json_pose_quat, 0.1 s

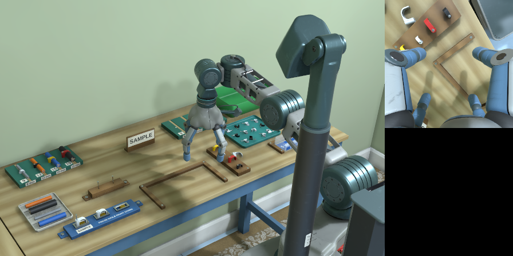R 582 -25 88, 0 1 -100, -20 98 1, 121, tips 0 -67 158, 69 0 158, 0 73 158, -69 0 158. Base. Camera -677 833 1091, 72 -46 -52, -53 -85 3
{"arm": {"position": [0.582, -0.025, 0.088], "rotation": [0.002, 0.098, -0.995, -0.003], "gripper": 0.121, "thumb": [0.000, -0.067, 0.158], "index": [0.069, 0.000, 0.158], "middle": [0.000, 0.073, 0.158], "ring": [-0.069, 0.000, 0.158]}, "base": [0.000, 0.000, 0.000]}

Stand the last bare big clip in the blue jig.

{"arm": {"position": [0.591, -0.077, 0.088], "rotation": [-0.003, 0.003, -1.000, -0.001], "gripper": 0.114, "thumb": [0.000, -0.063, 0.158], "index": [0.065, 0.000, 0.158], "middle": [0.000, 0.069, 0.158], "ring": [-0.064, 0.000, 0.158]}}
